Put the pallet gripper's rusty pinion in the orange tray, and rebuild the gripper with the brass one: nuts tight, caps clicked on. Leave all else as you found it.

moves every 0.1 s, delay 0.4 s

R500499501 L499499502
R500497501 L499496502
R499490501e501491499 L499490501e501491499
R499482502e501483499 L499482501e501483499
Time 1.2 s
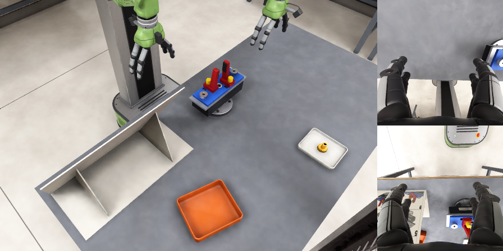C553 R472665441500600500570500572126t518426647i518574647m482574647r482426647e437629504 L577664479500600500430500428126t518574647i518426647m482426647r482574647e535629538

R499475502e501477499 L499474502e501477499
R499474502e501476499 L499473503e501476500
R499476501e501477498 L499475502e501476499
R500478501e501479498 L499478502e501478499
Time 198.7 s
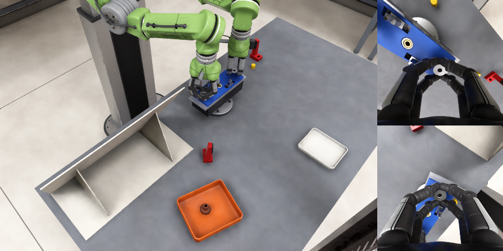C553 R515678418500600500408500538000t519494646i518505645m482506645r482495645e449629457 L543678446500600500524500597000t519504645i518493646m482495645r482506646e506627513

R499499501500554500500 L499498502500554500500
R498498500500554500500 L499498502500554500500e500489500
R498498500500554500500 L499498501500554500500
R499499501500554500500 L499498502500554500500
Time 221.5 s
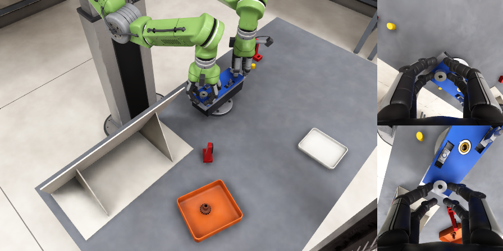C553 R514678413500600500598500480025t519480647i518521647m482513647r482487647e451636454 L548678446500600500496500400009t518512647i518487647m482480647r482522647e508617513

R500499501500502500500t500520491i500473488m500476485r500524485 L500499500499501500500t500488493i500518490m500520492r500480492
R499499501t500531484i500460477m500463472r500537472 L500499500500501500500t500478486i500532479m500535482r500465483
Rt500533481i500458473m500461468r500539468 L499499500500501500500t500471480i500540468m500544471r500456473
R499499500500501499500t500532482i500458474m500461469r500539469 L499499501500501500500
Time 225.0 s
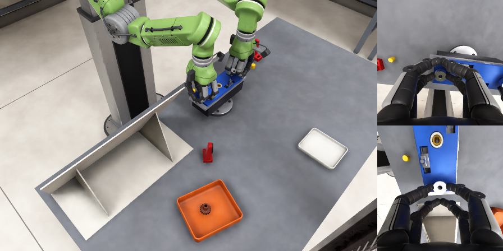C553 R512678415500600501568501427023t518481646i518520646m482506646r482493646e450637455 L547678444500600500438500422000t518508644i518495643m482483646r482520646e508614511

R500481499t501493501i500505501m500515501 L499484502m500501500r500499500
R501483495t501500501i500501501r500492501 L500483504
R502488486500499500500t500504500i500498500 L502486509
R503493475500497500500t500503500 L505492516
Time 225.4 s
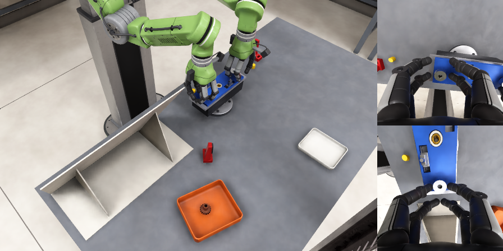C553 R511677414500600500567500426030t518478645i518523645m482511645r482489645e450637455 L547677443500600500437500422034t518525646i518475646m482473647r482527647e508614511

R504498469500493500500 L508498523
R505499469500488500500 L511500530
R504499473500484500500 L512499537500501500500
R503498476500483499500 L513499541500502500500
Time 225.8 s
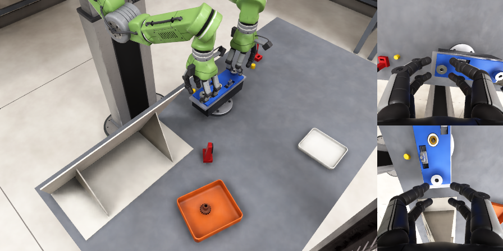C553 R512671411500600500568500426039t518473647i518527647m482525646r482475646e452634452 L547671445500600500437500422035t518526646i518475646m482474647r482526647e508612512

R502498479499483499500 L513500542501502500500e496505520
R502499480499483499500e506488487 L514500542501503500500e496510518
R502500480499483500500 L515500542501504500500e496509517
R503500479499483500500 L515501541501503500500e496504515
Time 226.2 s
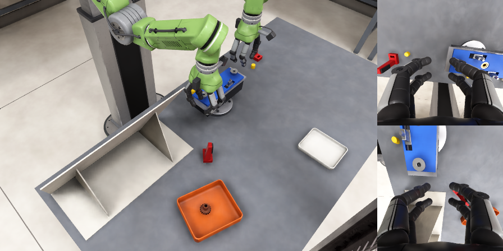C553 R514671398499600501579501438036t518474647i518526646m482525646r482475646e457630444 L552670457500600499437500422035t518526646i518475646m482474647r482526647e506612520

R503503480500483500500e504494492 L514504541501503500500e496507514
R503502479500483499500e505488486 L514506541501503500500e496508512
R503503478500483499500e506485485 L513508539501503500500
R503505476499483499500e507484484 L511510535
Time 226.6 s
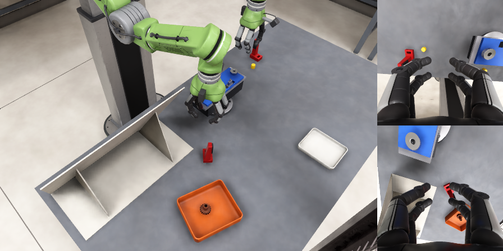C553 R515670389500600500592500460036t518474647i518526646m482525646r482475646e459625439 L559670475500600499433499425035t518526646i518475646m482474647r482526647e504615530

R503509475499485500500e508485484 L509511530
R503511474499489500500 L508510523
R502511478500494499500 L505508516501501499500
R502509485 L503506511
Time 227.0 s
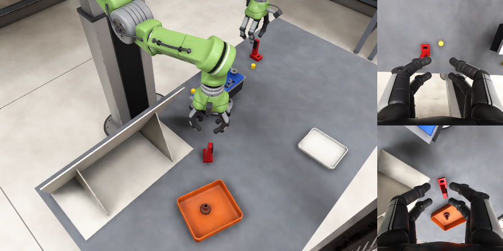C553 R517672379500600501599500484036t518474647i518526646m482525646r482475646e462620433 L565673492500600499430499428035t518526646i518475646m482474647r482526647e501618536

R500506492 L501503508
R499501498499500500500 L500501504
hold
hold
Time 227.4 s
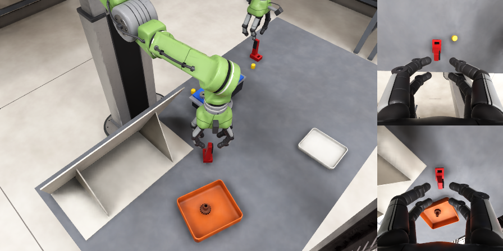C553 R519677369500600501600500501036t518474647i518526646m482525646r482475646e466613425 L569677502500600500430500429035t518526646i518475646m482474647r482526647e500619538

hold
hold
R499507501 L499506500
R499513501 L499512500
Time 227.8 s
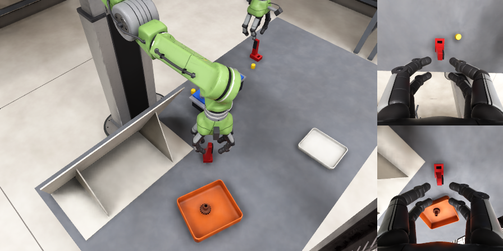C553 R519678367500600501600500502036t518474647i518526646m482525646r482475646e467611423 L569678504500600500429500429035t518526646i518475646m482474647r482526647e500620538

R499516502 L500516500
R499515502499501499500 L500515500
R498512501 L499512501
R498508501 L499508501
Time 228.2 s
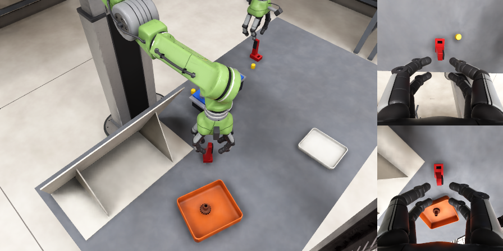C553 R519679367500600500600500502036t518474647i518526646m482525646r482475646e467611423 L569679504500600500429500429035t518526646i518475646m482474647r482526647e500620538

R499503501500500500500 L499504501
R499501501
hold
hold
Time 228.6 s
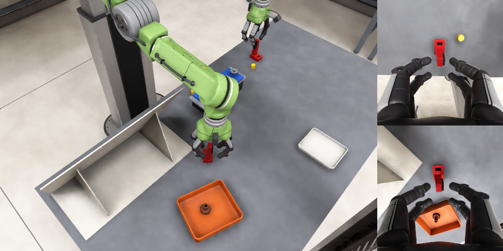C553 R519686367500600500600500501036t518474647i518526646m482525646r482475646e467611423 L570686503500600500429500429035t518526646i518475646m482474647r482526647e500623538

hold
hold
hold
hold
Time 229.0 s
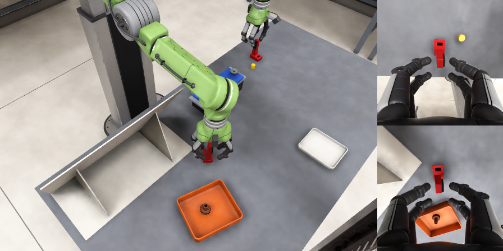C553 R519687367500600500600500501036t518474647i518526646m482525646r482475646e467610423 L570687503500600500429500429035t518526646i518475646m482474647r482526647e500623538

Rt500503500i500498500m500498500r500502500 Lt500498500i500502500m500503500r500497500
Rt500505500i500495500m500496500r500505500 Lt500495500i500505500m500505500r500495500
Rt500505500 Lm500505500r500495500
Rt500505500i500495500m500496500r500505500 Lt500495500i500505500m500505500r500495500
Rt500505500i500495500m500496500r500505500 Lt500495500i500505500m500505500r500495500
Rt500505500i500495500r500504500 Lt500495500i500505500m500505500r500495500
Rt500505500i500495500m500496500r500505500 Lt500495500i500505500m500505500r500495500
Rt500505500i500495500m500496500r500505500 Lt500495500i500505500m500505500r500495500
